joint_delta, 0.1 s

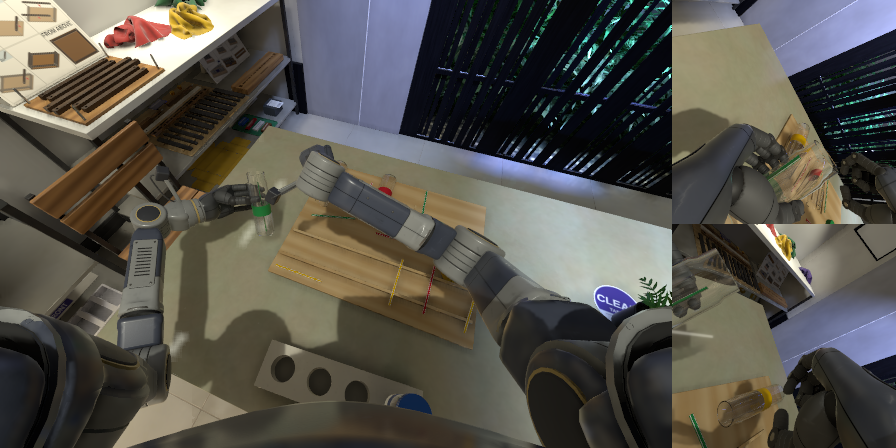R joints 3 50 -63 85 2 -79 37, 569 43 164, 29 -20 -94, 90 37 20, 9, tips 17 30 107, 18 64 108, 6 44 74, -10 40 66, -22 40 57. L joints 66 27 -53 75 91 -71 32, 526 202 148, 5 -100 -2, -87 -5 50, 41, tips 15 -18 124, 21 -74 125, 4 -74 125, -13 -75 122, -28 -71 109. Torso joints 572. Base. Head 0 57. Camera 103 1 669, 54 0 -84, 0 -100 0

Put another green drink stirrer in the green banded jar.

R503473535493507459584499t501501500i500500500m500500500r500500501l500500501 L501503502496502496498485t501462486i500520495m501512496r501504499l500502500 B500500500 E500499
